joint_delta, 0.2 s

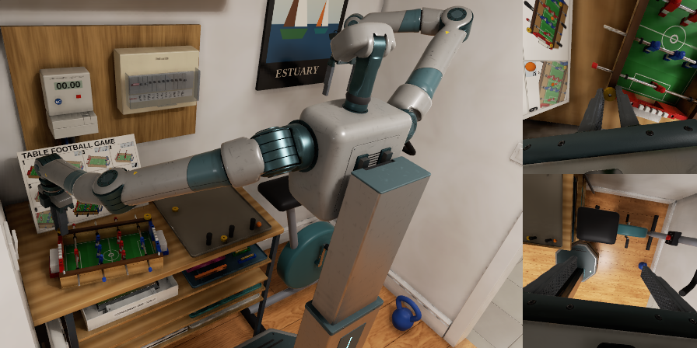R joints -15 131 22 117 127 -75 35, 462 -386 1377, 0 0 -100, 0 -100 0, 128. L joints 48 51 -45 44 66 -79 93, 613 669 920, 0 0 -100, -95 -30 0, 23. Torso joints 916. Base. Camera -569 806 1903, 65 -54 -53, -57 -81 14

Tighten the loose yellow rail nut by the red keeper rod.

L502506482505516510164477 B500500500
